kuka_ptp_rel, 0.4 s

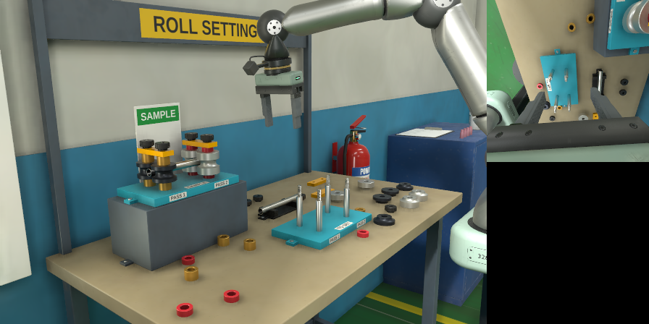R joints 78 23 28 81 -16 84 -49, 293 -449 1150, -13 0 -99, 0 -100 0, 75. Torso joints 519. Base. Camera 1135 193 1272, -72 -66 -20, -67 74 -3

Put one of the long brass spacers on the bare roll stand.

PTP_REL {A1 -9.17, A2 12.44, A3 -1.78, A4 -2.62, A5 -9.82, A6 -1.21, A7 10.09}
GRIP(36.4)
